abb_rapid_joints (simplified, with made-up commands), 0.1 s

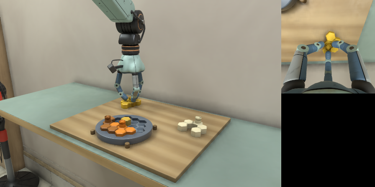R joints -17 64 47 -2 63 -43, 638 201 49, 0 0 -100, 49 87 0, 26, tips 0 -20 147, 18 10 147, -19 11 147. Torso joints 289. Camera 56 -319 303, 74 61 -30, 63 -77 -1
MoveAbsJ [-17.0,63.6,47.2,-2.1,62.6,-42.6], v10, fine, tool0;
g_MoveTo 26.2;
Set_thumb [0.0,-20.4,146.7];
Set_index [17.8,10.4,147.0];
Set_middle [-19.2,11.5,146.9];
Set_torso [289.3];

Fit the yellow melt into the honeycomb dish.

MoveAbsJ [-17.0,64.1,47.0,-2.1,62.3,-42.6], v40, fine, tool0;
g_MoveTo 16.6;
Set_thumb [0.0,-15.4,146.7];
Set_index [12.8,7.4,147.0];
Set_middle [-14.3,8.4,146.9];
